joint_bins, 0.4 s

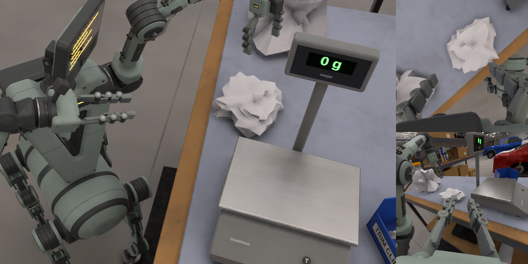R joints 86 32 -28 116 -81 68 36, 419 37 1245, 22 95 -20, 89 -28 -36, 29. L joints 152 -6 93 73 35 104 115, 354 519 1205, 9 5 -99, 17 -98 -4, 116. Torso joints 260. Camera 1055 -274 1920, -52 44 -73, 58 81 7

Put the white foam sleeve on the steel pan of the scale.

137 94 92 112 84 115 184 57 116 120 125 158 152 96 146 255 127
